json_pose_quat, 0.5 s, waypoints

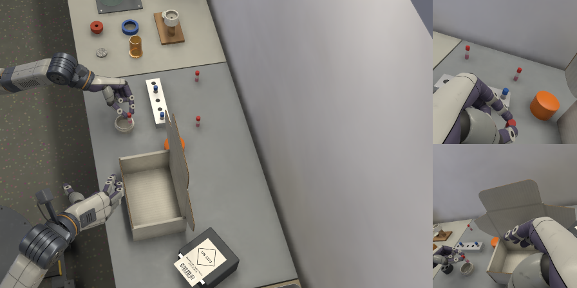R 459 -212 284, 3 85 -53, 100 -4 0, 96, tips 15 -10 124, 21 99 126, 4 104 126, -12 105 122, -28 103 103. L 591 105 92, 33 -71 -62, -91 -42 0, 1, tips 15 -34 124, 16 -56 125, 6 -45 63, -10 -42 56, -22 -42 51. Camera 488 -866 1503, 20 49 -85, 97 -25 8
{"right": {"position": [0.459, -0.212, 0.284], "rotation": [0.338, -0.630, -0.606, -0.350], "gripper": 0.096, "thumb": [0.015, -0.010, 0.124], "index": [0.021, 0.099, 0.126], "middle": [0.004, 0.104, 0.126], "ring": [-0.012, 0.105, 0.122], "little": [-0.028, 0.103, 0.103]}, "left": {"position": [0.591, 0.105, 0.092], "rotation": [0.233, 0.759, -0.484, 0.367], "gripper": 0.001, "thumb": [0.015, -0.034, 0.124], "index": [0.016, -0.056, 0.125], "middle": [0.006, -0.045, 0.063], "ring": [-0.010, -0.042, 0.056], "little": [-0.022, -0.042, 0.051]}}

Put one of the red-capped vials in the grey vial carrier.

{"right": {"position": [0.460, -0.212, 0.284], "index": [0.021, 0.104, 0.125], "middle": [0.004, 0.105, 0.125], "ring": [-0.013, 0.105, 0.122]}, "left": {"position": [0.587, 0.226, 0.107], "rotation": [0.185, 0.813, -0.391, 0.391], "gripper": 0.000, "thumb": [0.016, -0.046, 0.120], "index": [0.018, -0.044, 0.120], "middle": [0.006, -0.045, 0.062]}}
